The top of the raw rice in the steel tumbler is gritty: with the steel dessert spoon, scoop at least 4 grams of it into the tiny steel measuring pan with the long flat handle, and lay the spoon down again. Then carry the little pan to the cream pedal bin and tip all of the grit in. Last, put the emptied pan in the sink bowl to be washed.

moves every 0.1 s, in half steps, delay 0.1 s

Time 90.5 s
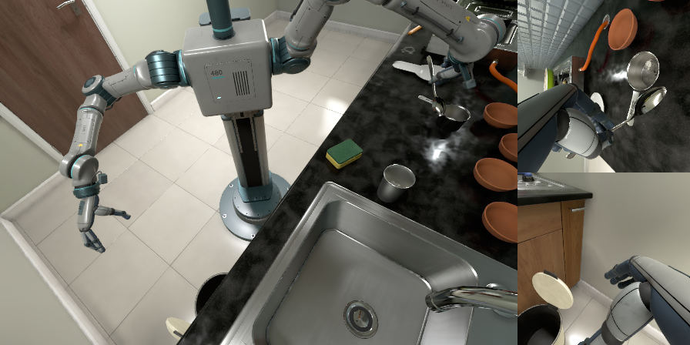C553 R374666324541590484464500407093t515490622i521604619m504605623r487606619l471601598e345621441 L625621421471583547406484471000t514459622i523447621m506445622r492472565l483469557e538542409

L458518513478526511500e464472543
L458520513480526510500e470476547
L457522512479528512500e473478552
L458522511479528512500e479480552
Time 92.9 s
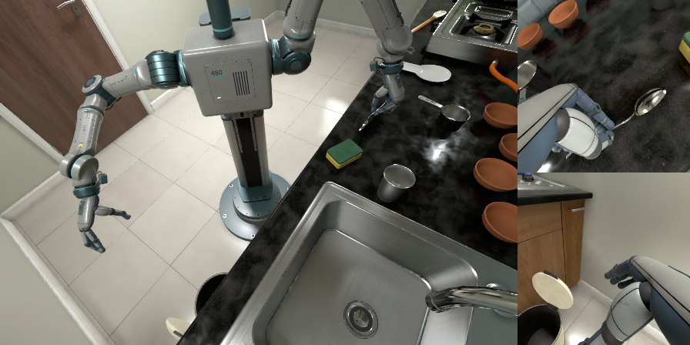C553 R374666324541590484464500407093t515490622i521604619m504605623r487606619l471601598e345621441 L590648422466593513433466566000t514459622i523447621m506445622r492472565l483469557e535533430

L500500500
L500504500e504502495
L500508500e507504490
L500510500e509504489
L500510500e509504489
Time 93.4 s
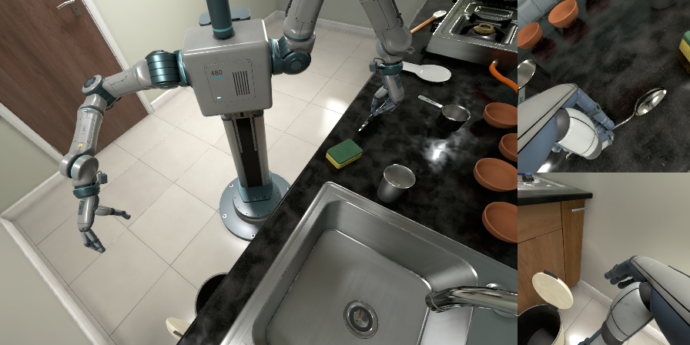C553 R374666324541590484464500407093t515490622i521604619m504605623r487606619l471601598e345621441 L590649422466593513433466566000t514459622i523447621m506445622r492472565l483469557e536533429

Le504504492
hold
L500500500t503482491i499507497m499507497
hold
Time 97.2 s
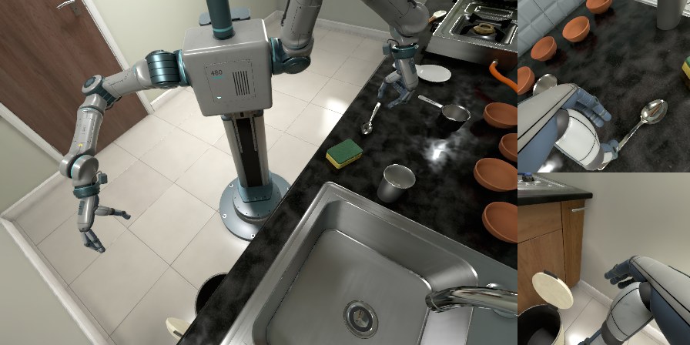C553 R374666324541590484464500407093t515490622i521604619m504605623r487606619l471601598e345621441 L595635421466593513433466566030t515475622i523430623m506430623r491469578l482468570e528537412

L505504516511490502500e501504494
L506506523516486501500e500502497
L508506529518482502500e501504494
L513504535524478500500e502506489
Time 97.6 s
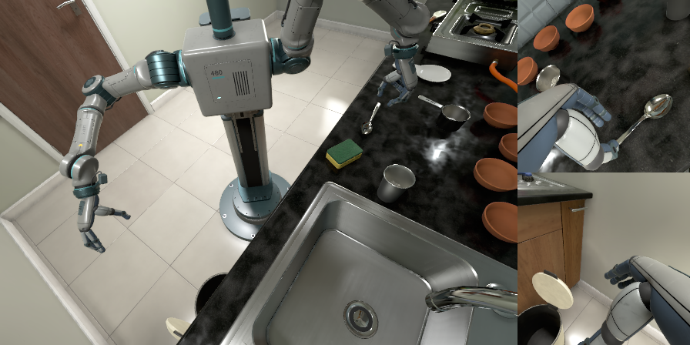C553 R374666324541590484464500407093t515490622i521604619m504605623r487606619l471601598e345621441 L596636424464592517429461559030t515475622i523430623m506430623r491469578l482468570e528538412

L517502540528476497500e502508486
L520500545530474493500e502508486
L526498550532470489500e501510484
L533492553535468484500e503510483
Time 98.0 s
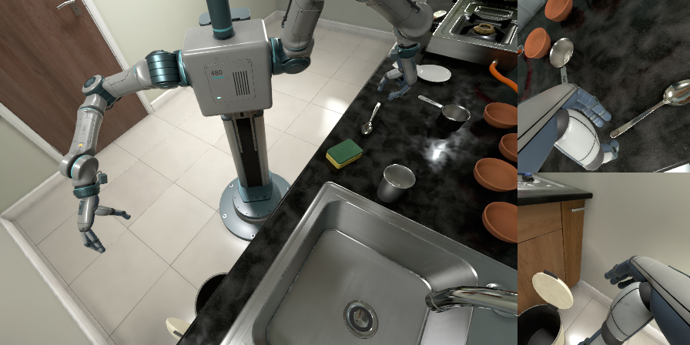C553 R374666324541590484464500407093t515490622i521604619m504605623r487606619l471601598e345621441 L599637433461588527419453537030t515475622i523430623m506430623r491469578l482468570e529539409

L542484554535468477500e502512482
L549478551535472470500e502512479
L557470548533474464500e502514479
L564462540529478459500e504516478
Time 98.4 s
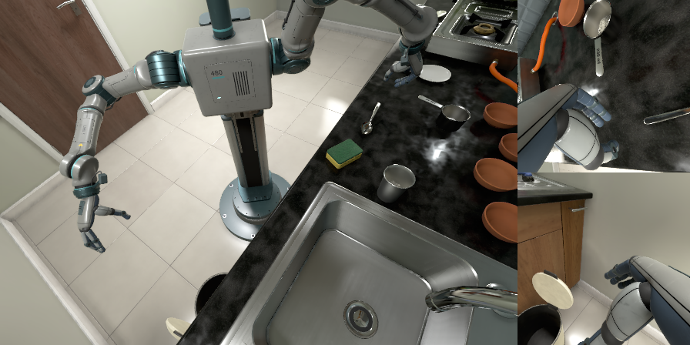C553 R374666324541590484464500407093t515490622i521604619m504605623r487606619l471601598e345621441 L608634445467585541408462505030t515475622i523430623m506430623r491469578l482468570e530541406

L568458530524484455500e502516476
L573454516521490450500e502518476
L580450501514496448500e502518476
L578450485508504450500e502520476
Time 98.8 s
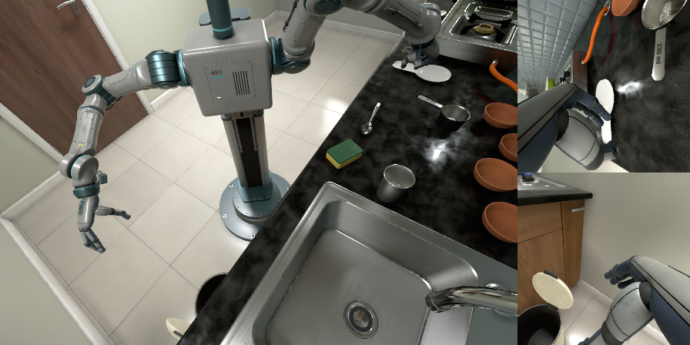C553 R374666324541590484464500407093t515490622i521604619m504605623r487606619l471601598e345621441 L623625453489584553401494488030t515475622i523430623m506430623r491469578l482468570e531544401

L577452469500510453500e502520476
L570460454494516457500e502520476
L562470443489520464500e502522476
L553480430483524473500
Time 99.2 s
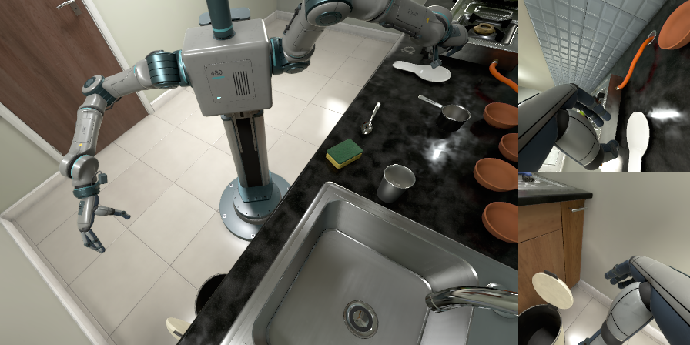C553 R374666324541590484464500407093t515490622i521604619m504605623r487606619l471601598e345621441 L639615448517582555404525492030t515475622i523430623m506430623r491469578l482468570e532548397

L543492422479526481500e504522478
L529502424477526489500e504522478
L518514425476524500500e505522479
L507524428474520509500e504522482
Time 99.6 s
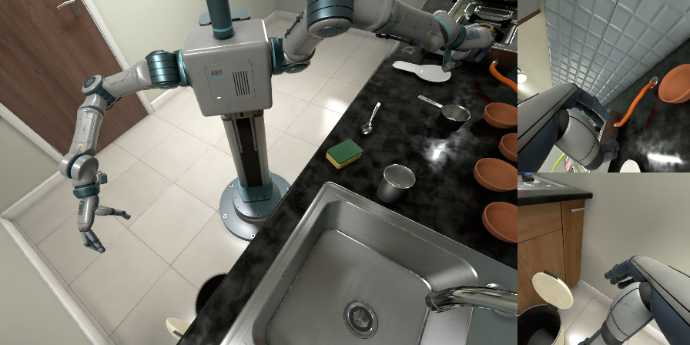C553 R374666324541590484464500407093t515490622i521604619m504605623r487606619l471601598e345621441 L652612430542584536410543505030t515475622i523430623m506430623r491469578l482468570e532552393

L496530436475516513500e503520483
L489534444477510519500e504518485
L482536454479506522500e503516488
L477538462482502526500e503516488
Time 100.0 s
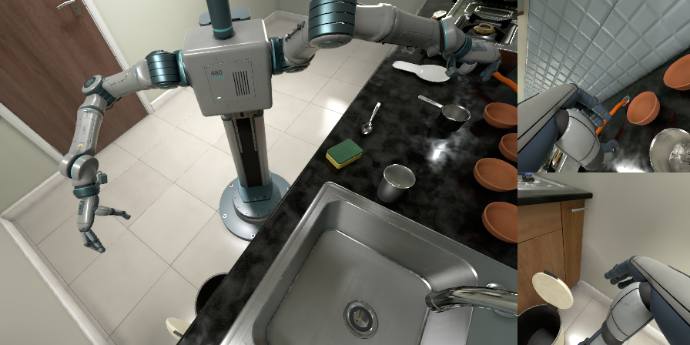C553 R374666324541590484464500407093t515490622i521604619m504605623r487606619l471601598e345621441 L651619415536592515407535509030t515475622i523430623m506430623r491469578l482468570e533557389

L476536470484498526500e503514490
L475534479488494524500e504512492
L473532487490492524500e503512493
L476526490494492522500e503510493
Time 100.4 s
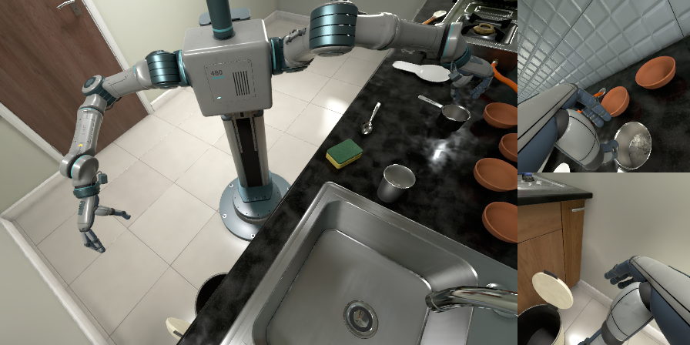C553 R374666324541590484464500407093t515490622i521604619m504605623r487606619l471601598e345621441 L645627408519598504402518504030t515475622i523430623m506430623r491469578l482468570e534560387

L479522495494490519500e503510493
L483518497496492515500e502506496
L486514501498492511500e502506496
L490510500499494508500e500504497
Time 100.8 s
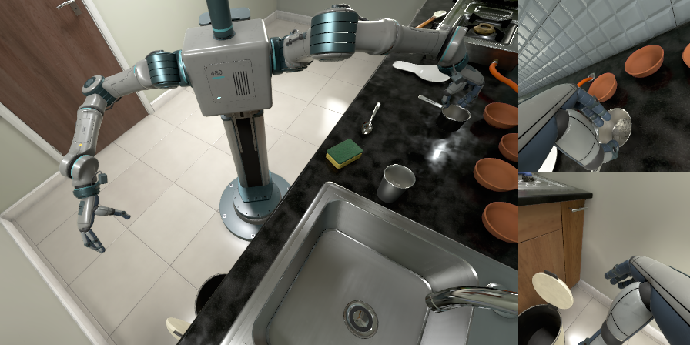C553 R374666324541590484464500407093t515490622i521604619m504605623r487606619l471601598e345621441 L640632407504600500400504497030t515475622i523430623m506430623r491469578l482468570e534562385

hold
L498502501
L498500501501500502500
hold
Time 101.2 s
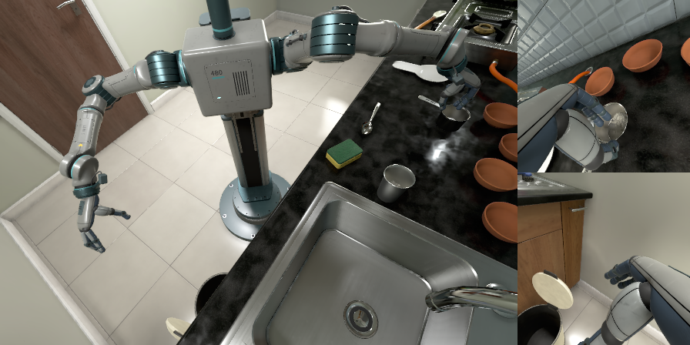C553 R374666324541590484464500407093t515490622i521604619m504605623r487606619l471601598e345621441 L639634407500600500400500494030t515475622i523430623m506430623r491469578l482468570e534563385

hold
L502510499
L501522502
L502538503
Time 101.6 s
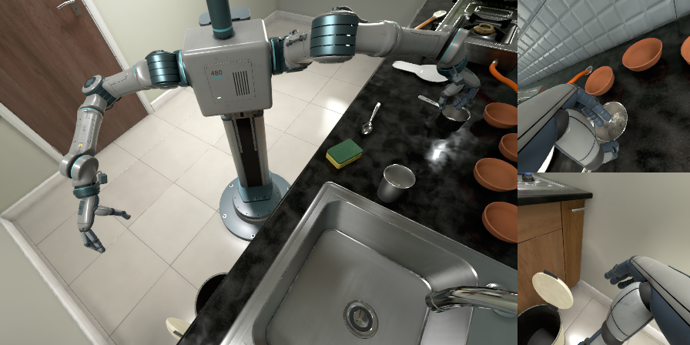C553 R374666324541590484464500407093t515490622i521604619m504605623r487606619l471601598e345621441 L638634407500600500400500494030t515475622i523430623m506430623r491469578l482468570e534563385

L504546505499500498500
L501542504
L500528503
L500514503
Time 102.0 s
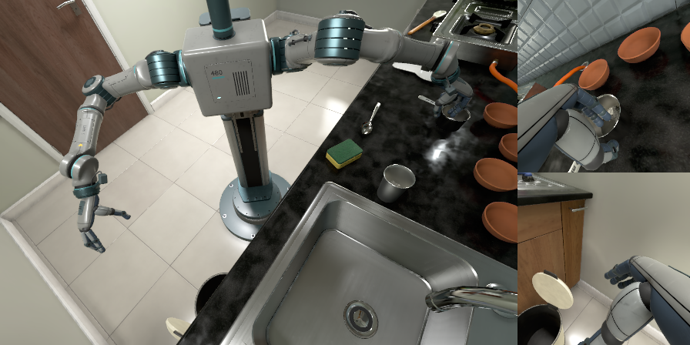C553 R374666324541590484464500407093t515490622i521604619m504605623r487606619l471601598e345621441 L639642407500600500400500494030t515475622i523430623m506430623r491469578l482468570e537565384

hold
hold
hold
Lt500495500i500503500m500505500
hold
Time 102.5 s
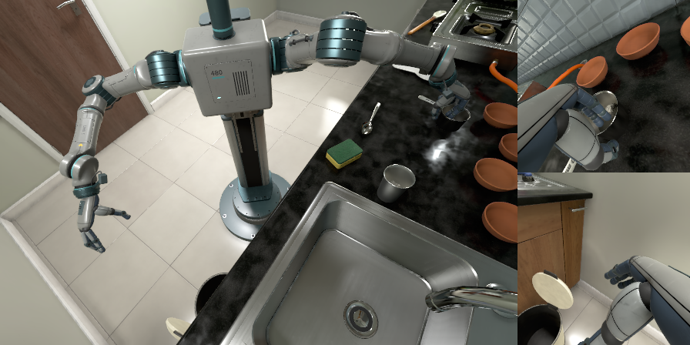C553 R374666324541590484464500407093t515490622i521604619m504605623r487606619l471601598e345621441 L639645408500600500400500494030t515475622i523430623m506430623r491469578l482468570e538565384

Li500503500
Lt500496500i500503500m500505500
Lt500496500i500503500m500505500
Lt500496500i500503500m500505500
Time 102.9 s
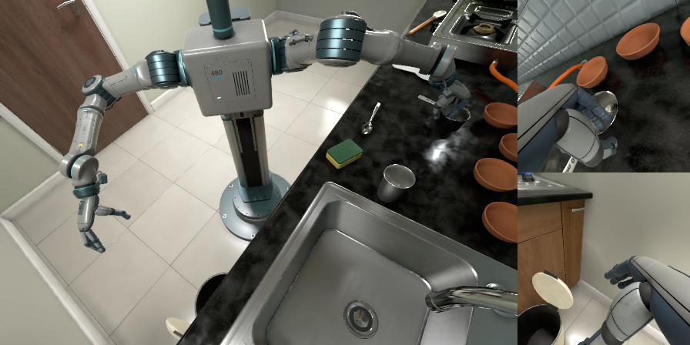C553 R374666324541590484464500407093t515490622i521604619m504605623r487606619l471601598e345621441 L639645408500600500400500494020t515470622i523433623m506435623r491469578l482468570e538565384

Lt500496500i500503500m500505500
Lt500496500i500503500m500505500
Lt500496500i500504500m500505500
Lt500496500m500505500
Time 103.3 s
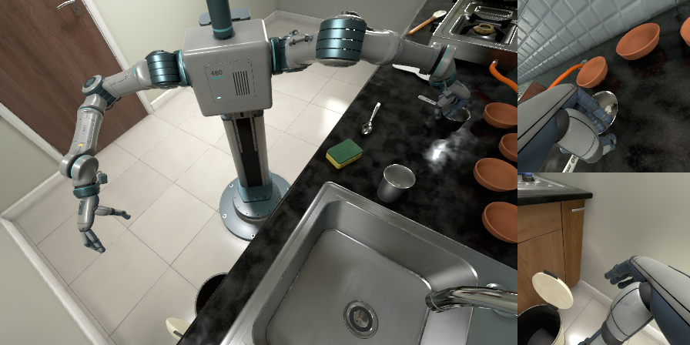C553 R374666324541590484464500407093t515490622i521604619m504605623r487606619l471601598e345621441 L639645408500600500400500494009t515464622i523437623m506443623r491469578l482468570e538565384

Lt500496500i500504499m500505500
Lt500501500i500504499m500500499
L500502500m500499499
Lt500501499i500499500
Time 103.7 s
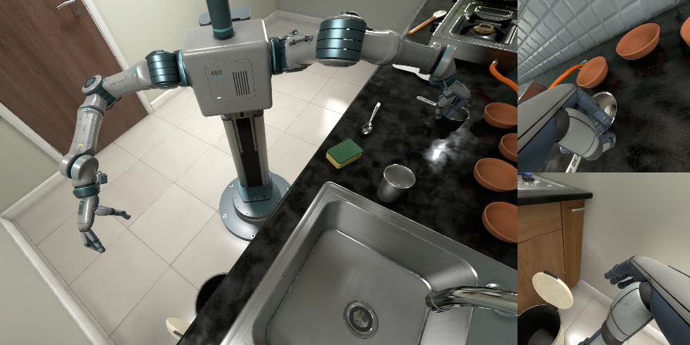C553 R374666324541590484464500407093t515490622i521604619m504605623r487606619l471601598e345621441 L639645408501600500400500494005t515463623i523442622m507445623r491469578l482468570e538565384

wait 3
Lt500499500i500495501
Lt501489496i499500500m499505498r500500498l501500499
Lt500496500i501500500m500504500r501500500l501500501
Lt500501501i501502500m500499501
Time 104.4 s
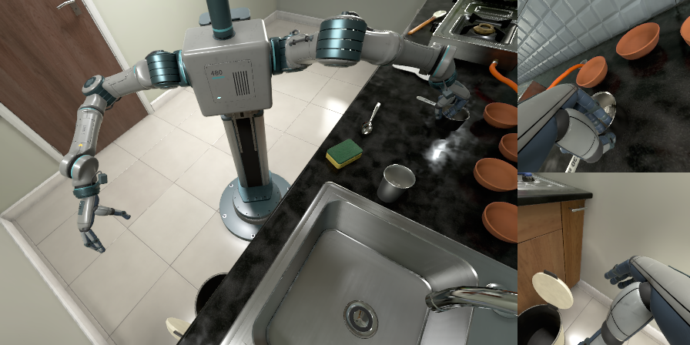C553 R374666324541590484464500407093t515490622i521604619m504605623r487606619l471601598e345621441 L639645408500600500400500494007t515463622i523439622m507444623r491469578l482468570e538565384

Li501499500
Lt501490496i499502500m499504498r500500498l500500499
Lt502478490i498508498m499512494r500501496l501501497
Lt504472485i497513496m499516492l502501496
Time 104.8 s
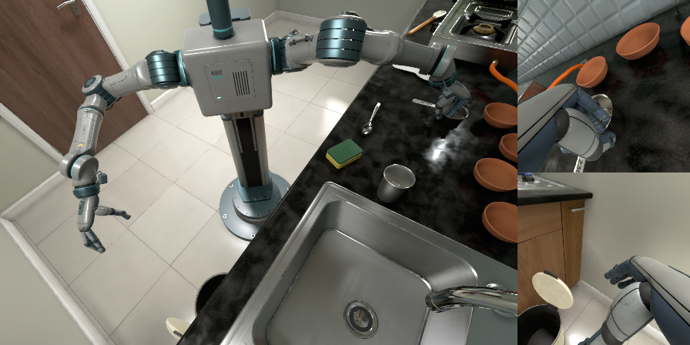C553 R374666324541590484464500407093t515490622i521604619m504605623r487606619l471601598e345621441 L639645408500600500400500494004t516461622i524439622m506445623r492469578l482468570e538565384

Lt503475487i498513496r500501496l502501496
Li498513496r500501496l502501496
Lt503475486r500501496l501501496
Lr500501496l501501496
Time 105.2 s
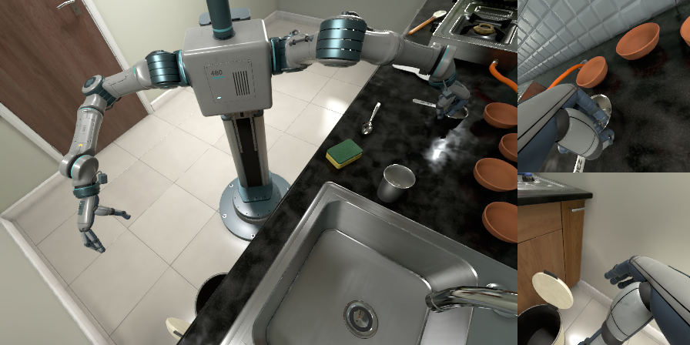C553 R374666324541590484464500407093t515490622i521604619m504605623r487606619l471601598e345621441 L639645408501600500400501494000t515458621i523441622m503447622r492470574l483469565e538565384

Lr500501496l501500496
Lr500501496
Lr500501496l500500498
Lr500501496l500500498
hold
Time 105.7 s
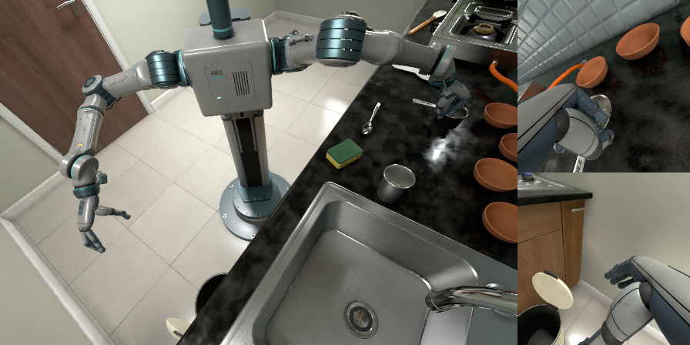C553 R374666324541590484464500407093t515490622i521604619m504605623r487606619l471601598e345621441 L639645408501600500400501494000t515458621i522441622m503447622r492472568l484470559e538565384

Lt503475487r499500496l500499499
L500500500
L500496500
L500492500501500502500
L499484498e495492504
L496474495501502502500
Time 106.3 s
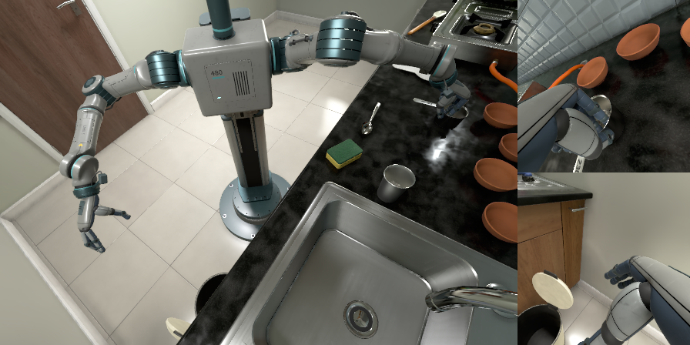C553 R374666324541590484464500407093t515490622i521604619m504605623r487606619l471601598e345621441 L639644408500600500400500494000t515458621i522441622m503447622r492472565l483469557e538565384

L491464491500506500500t502476487m502514492r500499497l501500500
L484460485498510501500
L479462478500512503500
L477466472500514503500
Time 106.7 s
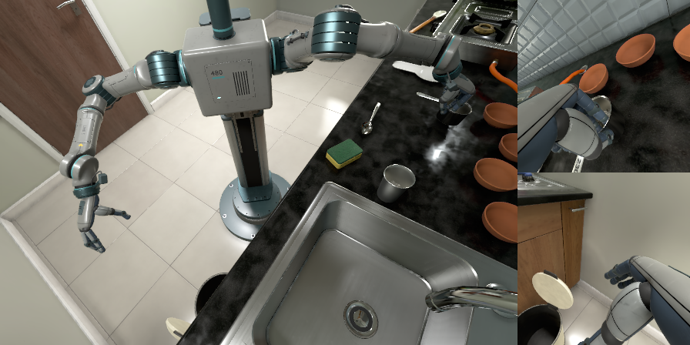C553 R374666324541590484464500407093t515490622i521604619m504605623r487606619l471601598e345621441 L637637406499600500400499499000t515458621i522441622m503447622r492471564l483469557e534562386

L478472474500514503500
L484480482501510502500
L490488490501506502500
Lt502476487i499513496m502515491
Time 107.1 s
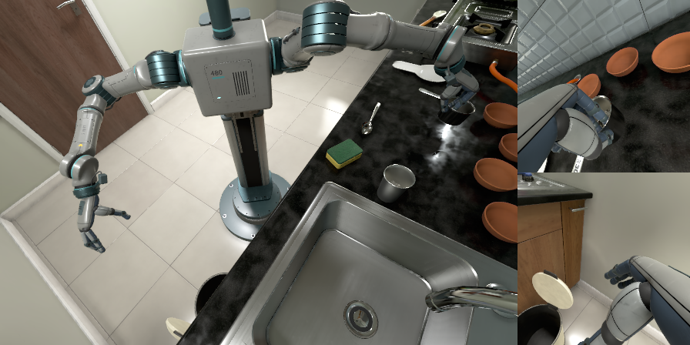C553 R374666324541590484464500407093t515490622i521604619m504605623r487606619l471601598e345621441 L633631400498600500400498508000t514458621i522441622m503447622r492471564l483469556e529559387

hold
hold
Lt501476487m499514492
hold
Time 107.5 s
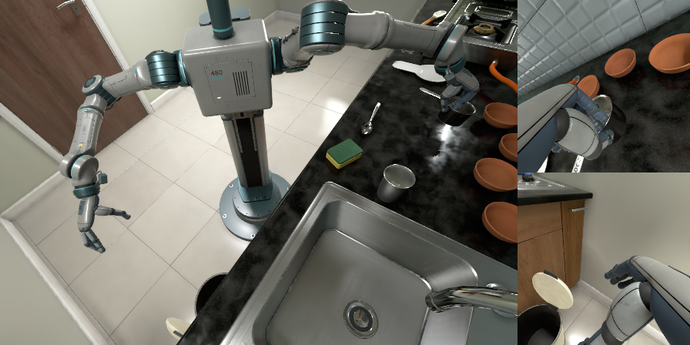C553 R374666324541590484464500407093t515490622i521604619m504605623r487606619l471601598e345621441 L632631400497600500400497509000t515458621i523441622m506446623r492471564l483469556e528559387

hold
hold
hold
hold
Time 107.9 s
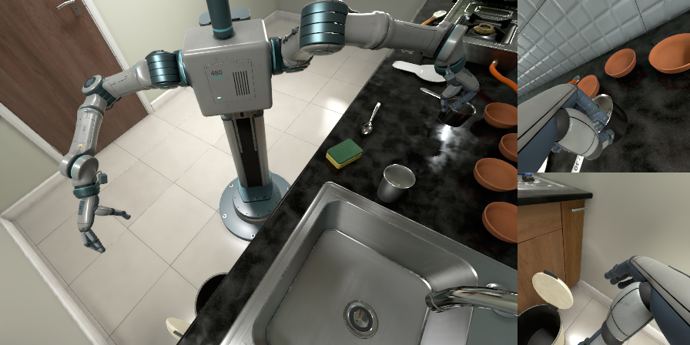C553 R374666324541590484464500407093t515490622i521604619m504605623r487606619l471601598e345621441 L632631400497600500400497509000t515458621i523442622m508446623r492471564l483469556e529559387

hold
Le503488510
Le504476519
Le505472524
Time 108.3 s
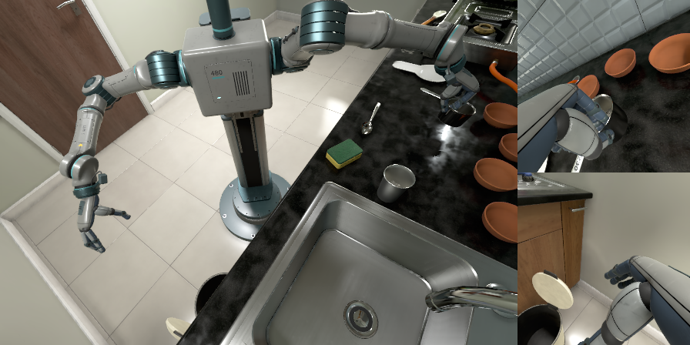C553 R374666324541590484464500407093t515490622i521604619m504605623r487606619l471601598e345621441 L632631400497600500400497509000t515458621i523442622m508446623r492471564l483469556e529558388

L499498498500502500500
L494492495500504500500
L488484487500508500500
L479476478500512503500
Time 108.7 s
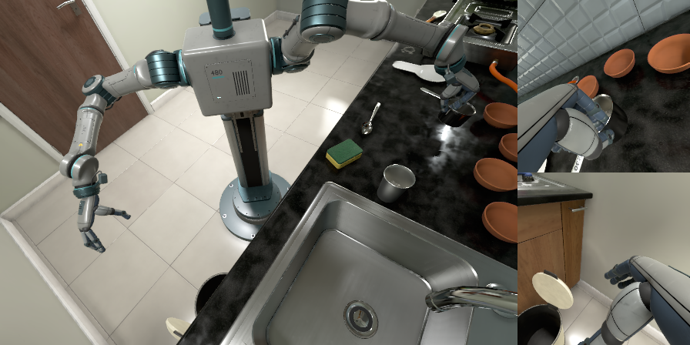C553 R374666324541590484464500407093t515490622i521604619m504605623r487606619l471601598e345621441 L632630400497600500401497510000t515458621i523442622m508446623r492471564l483469556e529554391

L472468471500516503500
L467458462500522503500t502476487i499511496m496515491
L460452455501526504500
L452446448499530506500
